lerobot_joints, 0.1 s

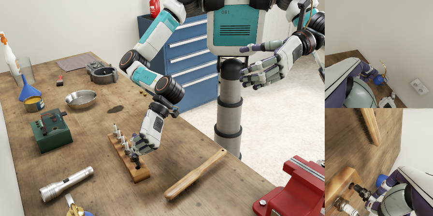R joints 36 37 -47 99 0 -78 -4, 589 -284 100, 24 -77 -59, 88 43 -19, 0, tips 25 35 125, 21 56 121, 6 30 89, -8 25 78, -18 28 74. L joints 36 28 -18 116 66 -64 78, 519 20 368, -6 -97 -23, -98 2 19, 93, tips 15 10 122, 21 -103 119, 4 -105 123, -13 -106 119, -28 -102 98. Torso joints 548. Camera 1174 -20 621, -83 -23 -51, -22 97 -7
{"right_j1.pos": 36.2, "right_j2.pos": 37.3, "right_j3.pos": -47.3, "right_j4.pos": 98.9, "right_j5.pos": -0.1, "right_j6.pos": -77.6, "right_j7.pos": -4.5, "right_grip.pos": 0, "right_thumb_x.pos": 24.6, "right_thumb_y.pos": 34.8, "right_thumb_z.pos": 124.7, "right_index_x.pos": 21.4, "right_index_y.pos": 55.6, "right_index_z.pos": 121.3, "right_middle_x.pos": 5.8, "right_middle_y.pos": 29.7, "right_middle_z.pos": 88.6, "right_ring_x.pos": -8.2, "right_ring_y.pos": 25.5, "right_ring_z.pos": 78.4, "right_little_x.pos": -18.4, "right_little_y.pos": 28.3, "right_little_z.pos": 74.2, "left_j1.pos": 36.1, "left_j2.pos": 27.6, "left_j3.pos": -18.4, "left_j4.pos": 115.9, "left_j5.pos": 66.2, "left_j6.pos": -64.0, "left_j7.pos": 78.4, "left_grip.pos": 100, "left_thumb_x.pos": 15.0, "left_thumb_y.pos": 9.7, "left_thumb_z.pos": 122.0, "left_index_x.pos": 21.3, "left_index_y.pos": -103.4, "left_index_z.pos": 119.1, "left_middle_x.pos": 4.0, "left_middle_y.pos": -104.9, "left_middle_z.pos": 122.9, "left_ring_x.pos": -12.6, "left_ring_y.pos": -105.6, "left_ring_z.pos": 119.4, "left_little_x.pos": -28.4, "left_little_y.pos": -101.5, "left_little_z.pos": 98.4, "t1.pos": 548.2}

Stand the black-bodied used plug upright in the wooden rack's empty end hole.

{"right_j1.pos": 36.7, "right_j2.pos": 37.1, "right_j3.pos": -47.1, "right_j4.pos": 98.0, "right_j5.pos": 1.6, "right_j6.pos": -77.7, "right_j7.pos": -5.5, "right_grip.pos": 0, "right_thumb_x.pos": 23.8, "right_thumb_y.pos": 46.6, "right_thumb_z.pos": 120.8, "right_index_x.pos": 20.1, "right_index_y.pos": 48.5, "right_index_z.pos": 119.3, "right_middle_x.pos": 5.8, "right_middle_y.pos": 29.5, "right_middle_z.pos": 89.4, "right_ring_x.pos": -8.8, "right_ring_y.pos": 25.4, "right_ring_z.pos": 77.8, "right_little_x.pos": -16.0, "right_little_y.pos": 28.7, "right_little_z.pos": 74.0, "left_j1.pos": 36.1, "left_j2.pos": 27.5, "left_j3.pos": -18.5, "left_j4.pos": 115.9, "left_j5.pos": 66.2, "left_j6.pos": -64.0, "left_j7.pos": 78.4, "left_grip.pos": 100, "left_thumb_x.pos": 15.0, "left_thumb_y.pos": 9.7, "left_thumb_z.pos": 122.0, "left_index_x.pos": 21.3, "left_index_y.pos": -103.4, "left_index_z.pos": 119.1, "left_middle_x.pos": 4.0, "left_middle_y.pos": -104.9, "left_middle_z.pos": 122.9, "left_ring_x.pos": -12.6, "left_ring_y.pos": -105.6, "left_ring_z.pos": 119.4, "left_little_x.pos": -28.4, "left_little_y.pos": -101.5, "left_little_z.pos": 98.4, "t1.pos": 548.2}
